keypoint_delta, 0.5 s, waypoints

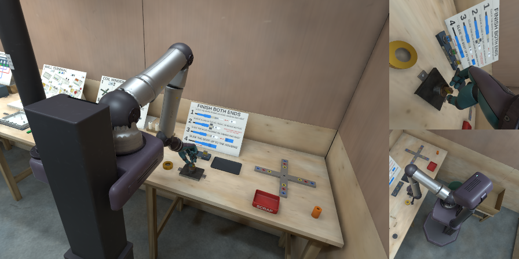R 34 716 912, 50 85 -19, 35 0 94, 23, tips 15 28 124, 23 66 126, 6 66 125, -10 40 66, -21 39 59. Base. Camera 786, 3 50 87, 100 -7 0

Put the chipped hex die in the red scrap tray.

R500507500504500510496500489t501509498i500494499m500495499r500500499l500499500 B500500500
